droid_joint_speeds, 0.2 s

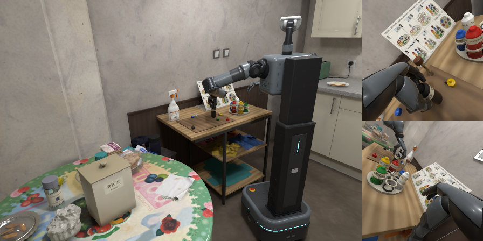R joints 55 26 -22 38 92 -72 -78, 707 -160 135, 7 28 -96, 26 92 29, 96, tips 17 -13 122, 29 106 123, 6 107 125, -18 107 121. L joints 6 76 -40 117 26 -42 59, 514 332 99, 1 1 -100, -100 2 -1, 46, tips 17 -15 124, 26 -78 125, 6 -77 125, -13 -41 66. Torso joints 745. Base. Camera -1325 985 762, 91 -18 -37, -21 -98 -5

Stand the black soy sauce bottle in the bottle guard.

[-0.01, 0.00, 0.00, 0.01, 0.00, 0.00, 0.01, 0.01, 0.000, 0.000, 0.000, 0.000, 0.000, 0.000, 0.000, 0.000, 0.000, 0.000, 0.000, 0.000, -0.01, -0.04, -0.02, -0.03, -0.04, 0.01, 0.00, 0.61, 0.000, -0.008, 0.000, -0.006, 0.016, 0.000, 0.000, 0.017, 0.000, 0.000, 0.000, 0.000, 0.000, 0.000, 0.000, 0.00]
